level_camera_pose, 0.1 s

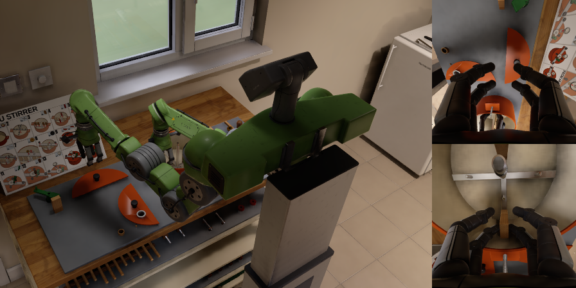R -133 1278 1355, 1 100 2, 56 1 -83, 29, tips 18 -23 147, 18 23 147, -18 14 148, -18 -13 149. L -380 1166 1235, 0 100 0, -58 0 81, 31, tips 18 23 146, 18 -23 147, -18 -23 147, -18 23 147. Base. Camera 1367, 4 65 76, 100 -7 0
R467819589501600502556501417029t500500500i500500500m500500500r500500500 L405791559500600500442500581031t500500500i500500500m500500500r500500500 B500500500

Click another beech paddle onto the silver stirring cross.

R467819589500600502556501417029m500486495r500513495 Li500500499r500500501
